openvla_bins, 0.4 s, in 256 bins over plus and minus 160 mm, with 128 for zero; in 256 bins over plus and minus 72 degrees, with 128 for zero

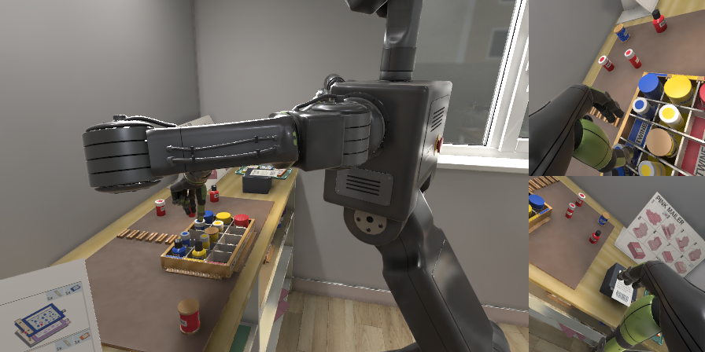R 140 -134 1146, 1 94 33, -97 -7 22, 96, tips 15 -12 123, 21 106 124, 4 106 125, -13 107 122, -28 104 102. L -190 103 853, 0 94 33, 61 27 -75, 43, tips 15 -18 124, 23 -76 126, 6 -76 125, -10 -40 66, -21 -39 59. Base. Camera 1301, 0 -94 -33

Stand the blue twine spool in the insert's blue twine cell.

127 128 124 128 128 128 255 128 128 128 128 128 128 128 128 128 128 128 128 128 128 128 127 129 125 128 128 128 115 128 128 128 128 128 128 128 128 128 128 128 128 128 128 128 137 108 128
